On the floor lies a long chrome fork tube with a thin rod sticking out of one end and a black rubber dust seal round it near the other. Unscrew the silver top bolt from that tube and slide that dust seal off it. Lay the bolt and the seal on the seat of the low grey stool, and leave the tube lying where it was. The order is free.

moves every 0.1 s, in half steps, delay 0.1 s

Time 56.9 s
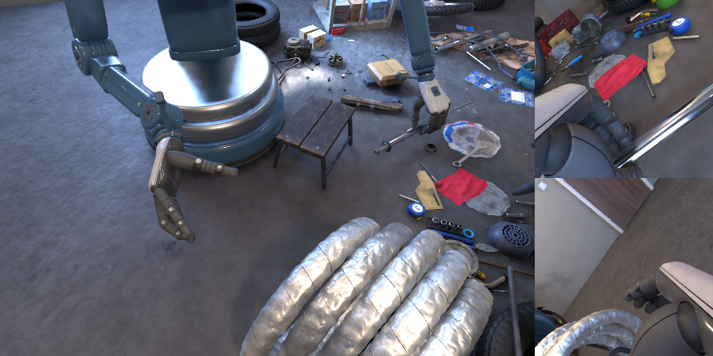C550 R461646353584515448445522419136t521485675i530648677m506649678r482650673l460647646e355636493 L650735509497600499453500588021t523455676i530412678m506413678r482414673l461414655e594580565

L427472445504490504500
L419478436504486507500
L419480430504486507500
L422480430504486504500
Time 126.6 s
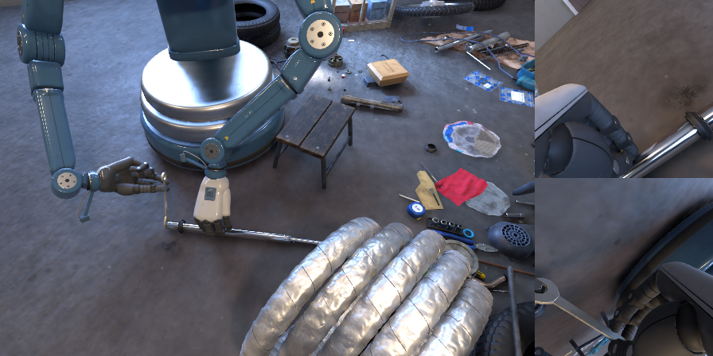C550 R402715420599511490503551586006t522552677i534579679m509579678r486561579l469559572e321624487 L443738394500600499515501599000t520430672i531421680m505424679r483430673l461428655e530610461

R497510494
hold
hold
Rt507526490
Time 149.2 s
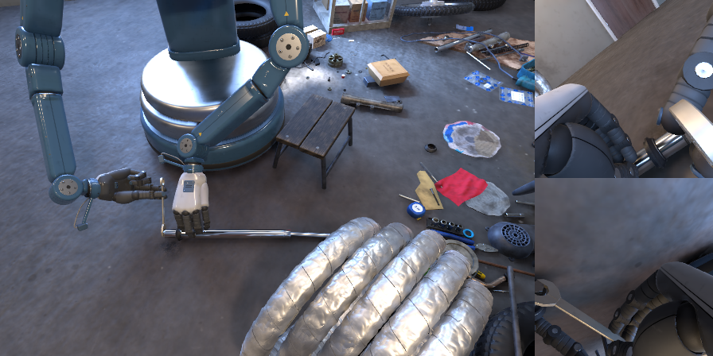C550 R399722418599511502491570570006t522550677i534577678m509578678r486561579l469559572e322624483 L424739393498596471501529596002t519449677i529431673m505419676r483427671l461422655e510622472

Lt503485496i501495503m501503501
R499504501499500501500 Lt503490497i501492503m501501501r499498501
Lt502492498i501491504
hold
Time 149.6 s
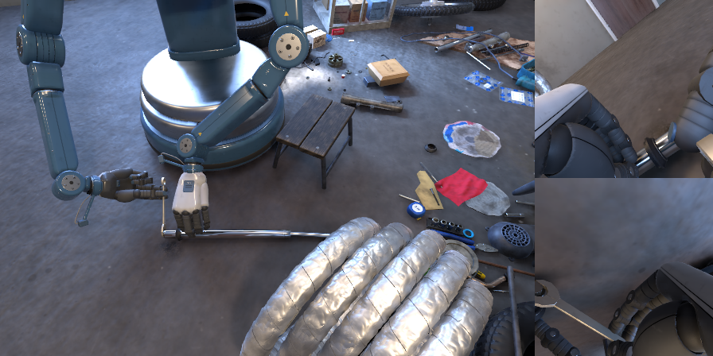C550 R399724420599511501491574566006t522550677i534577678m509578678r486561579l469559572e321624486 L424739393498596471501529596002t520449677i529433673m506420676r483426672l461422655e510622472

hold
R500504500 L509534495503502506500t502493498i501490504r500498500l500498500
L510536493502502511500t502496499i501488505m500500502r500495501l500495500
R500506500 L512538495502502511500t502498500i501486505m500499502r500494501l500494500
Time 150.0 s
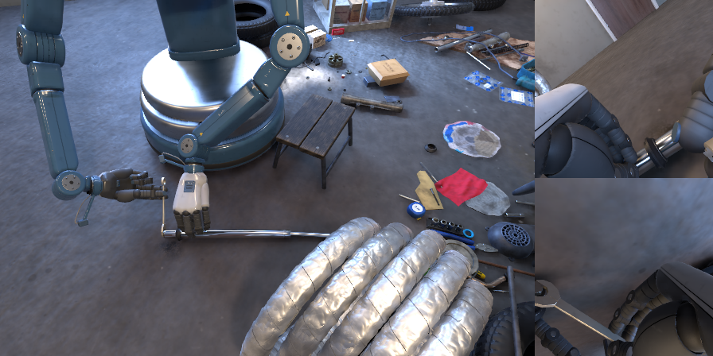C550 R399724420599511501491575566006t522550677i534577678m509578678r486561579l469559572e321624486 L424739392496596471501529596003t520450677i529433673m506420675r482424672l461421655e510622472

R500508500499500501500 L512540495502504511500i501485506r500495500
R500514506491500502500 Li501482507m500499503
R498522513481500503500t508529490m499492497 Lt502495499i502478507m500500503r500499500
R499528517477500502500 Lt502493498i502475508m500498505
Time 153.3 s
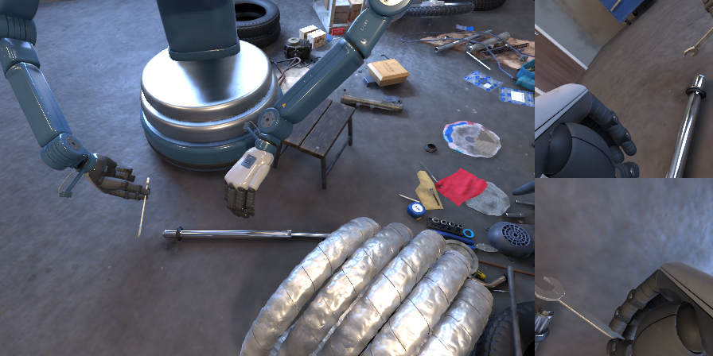C550 R385719417583556504446577534006t524552677i534580679m508578678r486561579l469559572e300612492 L474711396496596471569524568009t521448676i530419678m506419678r483418673l461416655e573584466

R542504490480490547500 L626488527499546484500e571466568
R547506493480490547500t501527490 L626490530499546484500e566490594
R548508494482490549500 L622490528499544484500e554508605
R548508494480490550500 L611490525498538486500e539510591
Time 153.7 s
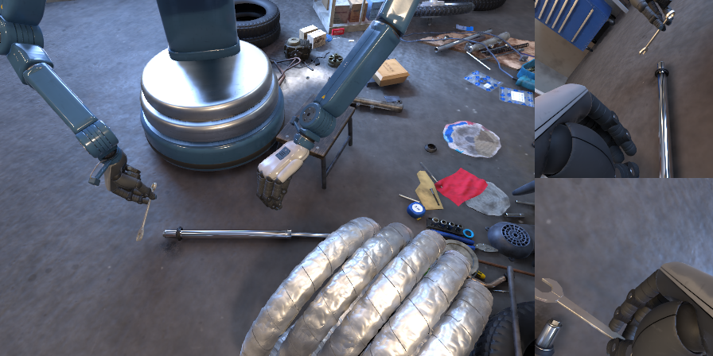C550 R391721414560580500421559519006t524552677i534580679m508578678r486561579l469559572e308616486 L500709402497595470590515540009t521448676i530419678m506419678r483418673l461416655e588576480

R548510494480490550500 L588492521498530489500e525506561
R548512494482490549500 L564494515499522493500
R550514496482490549500 L542496511500514494500
R550514496480490550500 L519498507
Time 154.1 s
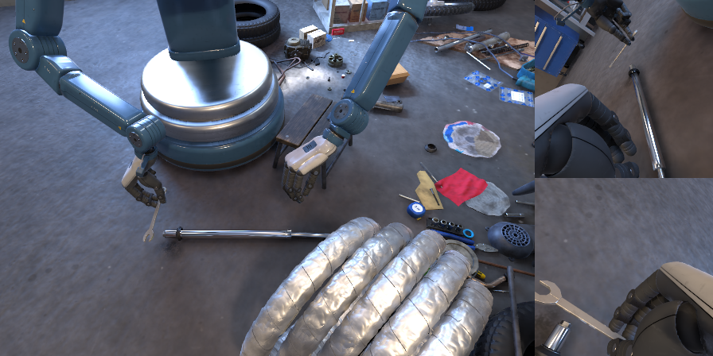C550 R399724412529595491405530505006t523552677i534580679m508578678r486561579l469559572e325624479 L519707406498595468598508518008t521448676i530419678m506419678r483418673l461416655e595577494

R553516496480490547500e624536489
R558520496482492540500e634538512
R569528502487494530500e636532520
R586538506e631520509
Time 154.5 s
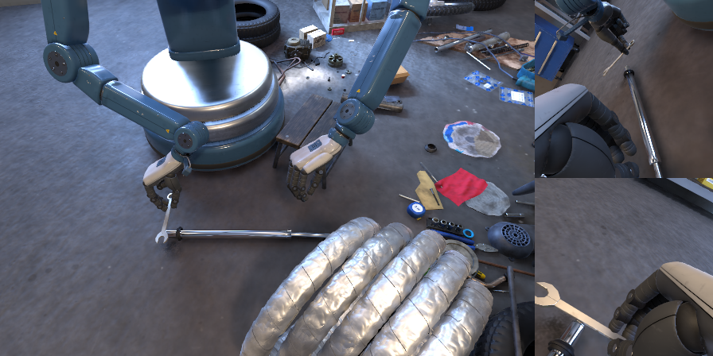C550 R408727410499598480400498496006t523552677i534579679m508579678r486561579l469559572e349631476 L521707407498595469599507515008t521448676i530419678m506419678r483418673l461416655e595576495

R595544507497500505500e621510497
R586540506t502527490i496483493m500491496e607502493 L500498500
R570532507e585498493
R552522504
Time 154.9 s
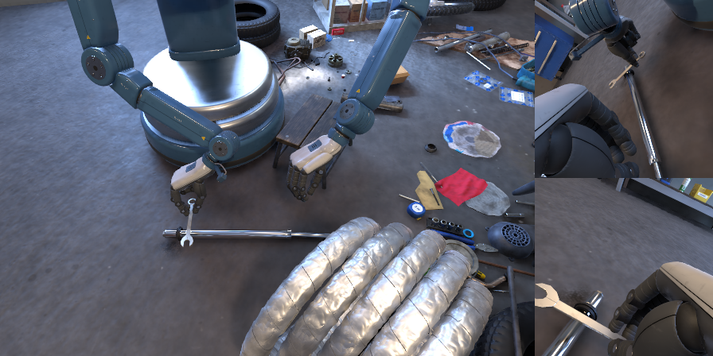C550 R425736411492597477401491495006t522552677i534579678m508579678r486561579l469559572e374634477 L521707407499595469599507516008t521448676i530419678m506419678r483418673l461416655e595576495

R532512503
R514504504
hold
hold
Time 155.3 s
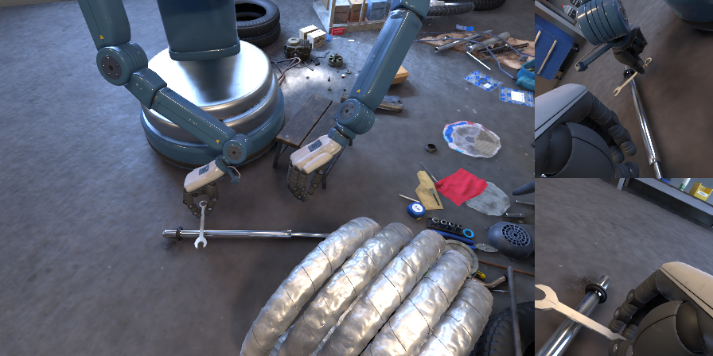C550 R433740411492597477401491495006t522552677i534579678m508580678r486561579l469559572e383633476 L521707407499595469599507516008t521448676i530419678m506419678r483418673l461416655e595576495

hold
hold
hold
R501496499 L497498500
hold
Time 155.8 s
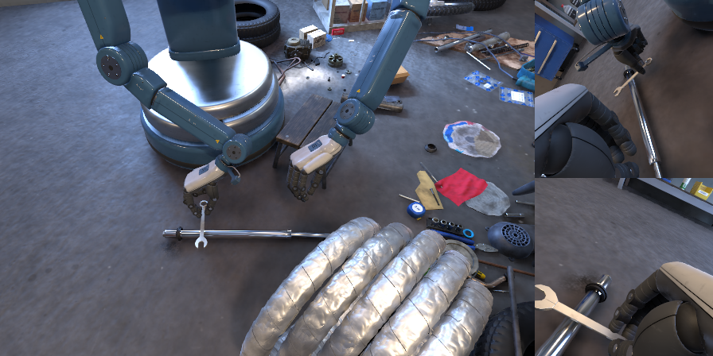C550 R433740411492597477401491495006t522552677i534579678m508580678r486561579l469559572e383633476 L521707407499595469599507516008t521448676i530419678m506419678r483418673l461416655e595576495

hold
hold
Lt500501500i500497501
R500498500497500500500 Lt500514503i501482505m500491503r500505497l500501499
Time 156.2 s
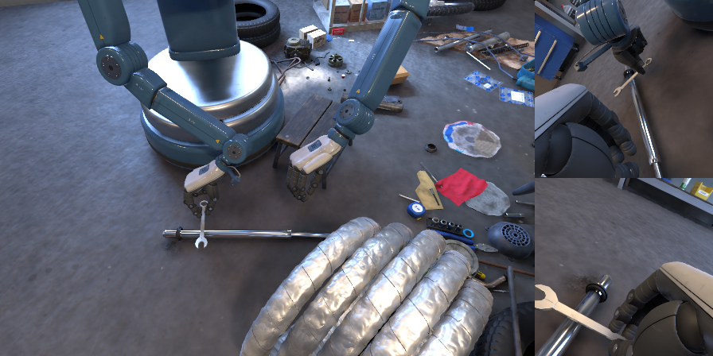C550 R433740411492597477401491495006t522552677i534579678m508580678r486561579l469559572e383633476 L521707406499595469599507516009t521448676i530419678m506419678r483418673l461416655e595576495

Lt500535504i502466505m500470505r502522479l505513492
Lt500555500i503448500m502452503r503527452l510529470
Lt501548497i502453495m503452499r503518436l510529444
Lt501531496i501468494r501504450l503513443
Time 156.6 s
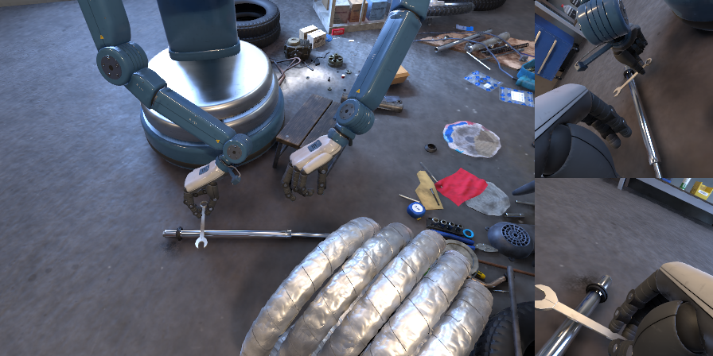C550 R433740411492597477401491495006t522552677i534579678m508580678r486561579l469559572e383633476 L521707406499595469599507516095t521492680i533373682m507380682r486445635l470440634e595576495

Lt500515496m502479496r500496473l499499464
Lt500506498l500497490
Lr500499495l500500497
Ll500500498
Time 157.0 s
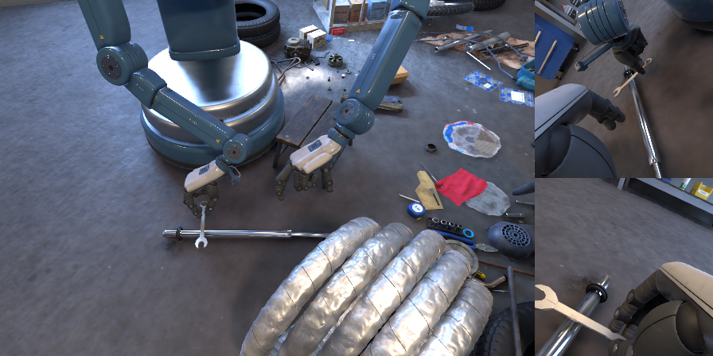C550 R433740411492597477401491495006t522552677i534579678m508580678r486561579l469559572e383633476 L521707406499595469599507516136t522515675i533351677m509352678r486443596l470445588e595576495

hold
Re499494484 Ll500499498
R500496500500500500500e495490470
Re494486463
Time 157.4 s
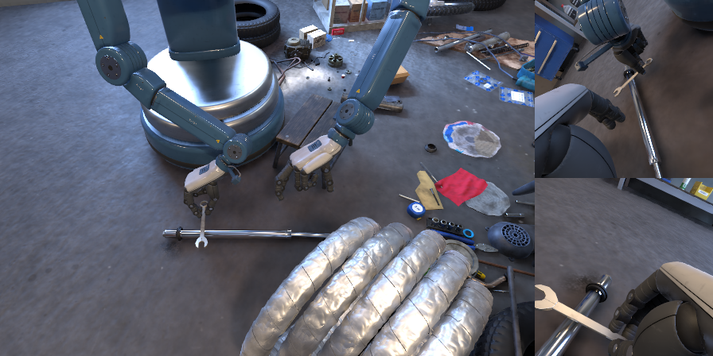C550 R433740411492597476401491495006t522552677i534579678m508580678r486561579l469559572e383633475 L521707406499595469599507516136t522515675i533351677m509351678r486443594l469445585e595576495

Re494486463
R500498500e495486461
R499500501500500500500e499488469 L497498500t500492501i500506501m500503500
R498506504497498503500e511494485 L490500501t500488501i500509501m500507500
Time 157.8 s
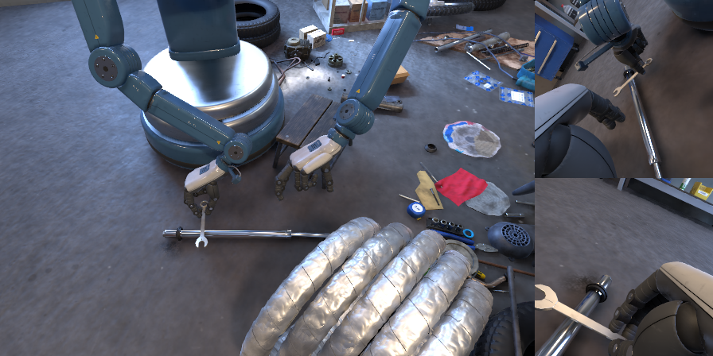C550 R433740411492597476401491495006t522552677i534579678m508580678r486561579l469559572e381630468 L521707406499595469599507516136t522515675i533352677m509351678r486443594l469444584e595576495

R499514511495498507500 L483502502t500486501i500511501m500510500
R500522518492498509500 L480502502t499488500i500510500m500510500
R502522517491498511500 L482502500t499489500i500510500m500510500
R502518511 L482504500t500490500i501510500m500510500
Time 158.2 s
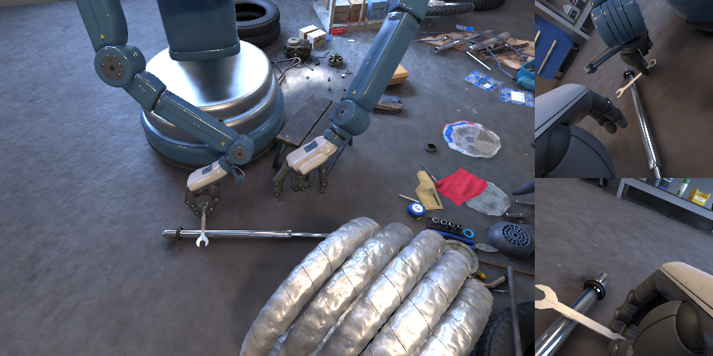C550 R433743414487595472401485494006t522552677i534579678m508580678r486561579l469559572e386629468 L518708406499595469599507516112t521498676i533366678m509363678r486443594l469444584e594577493

R501510504t502526490i496483493m500489495 L482504500t500490500i501510500m500511500
R499506501 L482502500t500489500i500511500m500511500
R500504503 L483500502t500489500i500511500m500511500
Lt500489500i500511500m500511500
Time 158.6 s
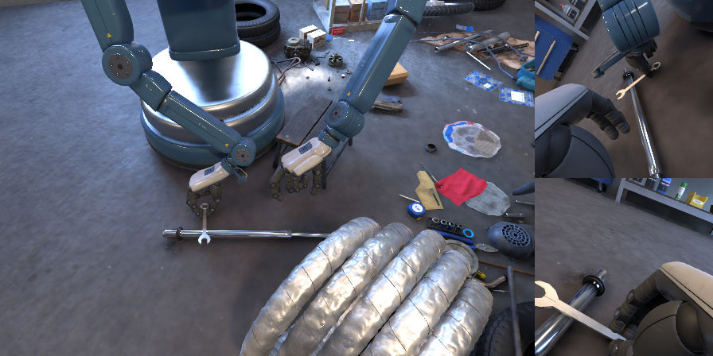C550 R433746414485594470402483494006t522552677i534579678m509580678r486561579l469559572e390629469 L514709407499595469599507516085t521485676i534380678m509377678r486443594l469444584e593578491

L497498500t500490500i500511500m500511500
Lt500491500i500511500m500511500
Lt500492500i500511500m500511500
Lt500492500i500511500m500511500
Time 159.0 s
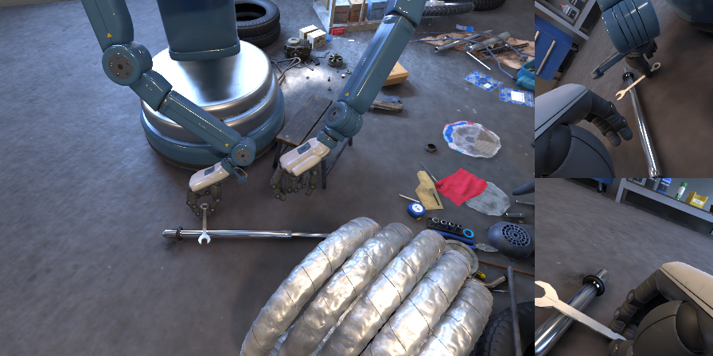C550 R433746414485594470402483494006t522552677i534579678m509580678r486561579l469559572e390629470 L514710407499595469599507516059t521473676i534394678m509391678r486443594l469444584e592578491

Lt500492500i500510500m500511500
Lt500491500i500510500m500511500
Lt500491500i500506500m500510500
Lt500491500i500506500m500505500
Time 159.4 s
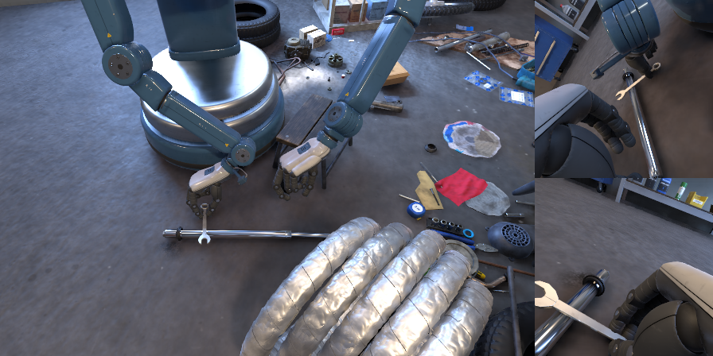C550 R433746414485594470402483494006t522552677i534579678m509580678r486561579l469559572e390630470 L513710407499595469599507516035t521462676i534407678m509405678r486443594l469444584e592578491

Lt500497500m500505500
Lt500497500
Lt500497499i499504499m500503499r500500499
Rt502517494i498489496m499492496 Lt500499500i500501500m500501500r500499500
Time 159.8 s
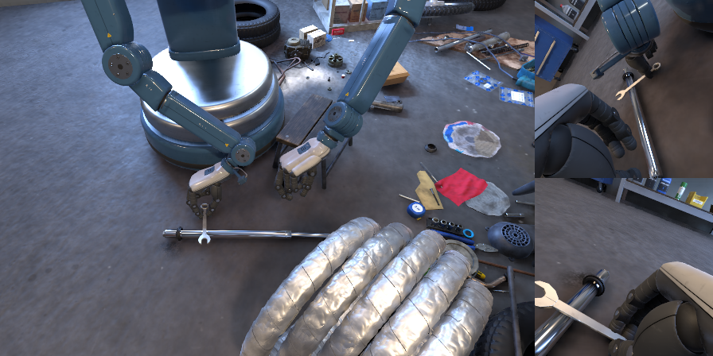C550 R433746414485594470402483494006t522552677i534579678m509580678r486561579l469559572e390630470 L514710407499595469599507516024t521456676i534412678m509411678r486443594l469444584e592578491

R500504500t500504499i499497499m500498499 Lt500498500i500501500m500502500
R500506500t500499500i500501500m500501500 Lt500502500i500498500m500499500r500500501
Lt500500501i500499500m500499500
R499498501t500498500i500500499 Lm500499500
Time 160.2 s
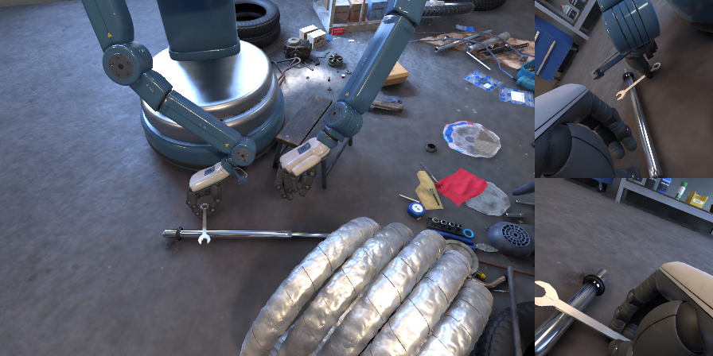C550 R433746414486594470402483494008t522552676i534581679m509582679r486561579l469559572e391629470 L514710407499595469599507516022t521455676i533413678m509412677r486443594l469444584e592578491

R497474497t500497500m500500499
R496444493t500495500i499503499m500503499e456506499 L497496500
R489414485502502496500t500493500i499508500m500508499r500500504l501498504e429506499 L493498501t500500499
R480410483505506488500t500493500i500508500r500498505l500498505e414502494 L489500502
